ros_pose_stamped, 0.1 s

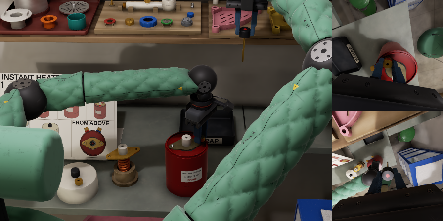R 879 -375 526, 0 1 -100, 0 -100 -1, 30. L 804 -263 188, 0 0 -100, -91 41 0, 24. Camera -481 -396 1182, 81 15 -57, 17 -98 -2
right_pose: {position: {x: 0.8789, y: -0.3745, z: 0.5264}, orientation: {x: -1.000, y: 0.001, z: 0.001, w: 0.003}}
right_gripper: {position: 0.0304}
left_pose: {position: {x: 0.8044, y: -0.2635, z: 0.1884}, orientation: {x: -0.545, y: 0.839, z: -0.001, w: 0.000}}
left_gripper: {position: 0.0237}

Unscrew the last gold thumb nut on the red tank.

right_pose: {position: {x: 0.8792, y: -0.3744, z: 0.5264}, orientation: {x: -1.000, y: 0.000, z: 0.001, w: 0.004}}
right_gripper: {position: 0.0000}
left_pose: {position: {x: 0.8046, y: -0.2636, z: 0.1886}, orientation: {x: -0.692, y: 0.721, z: 0.000, w: 0.000}}
left_gripper: {position: 0.0000}
